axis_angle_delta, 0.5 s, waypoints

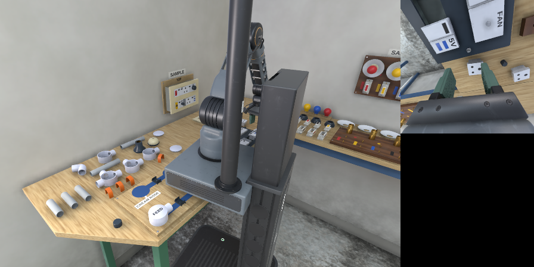R 20 -408 97, 0 0 -100, 96 -28 0, 54. Base. Camera -278 732 626, 44 -77 -46, -87 -50 0

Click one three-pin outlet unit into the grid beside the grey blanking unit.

position: 0.4 -4.7 -3.4; rotation: 0.06 0.00 -1.00 2.6
base: 0.0 0.0 0.0
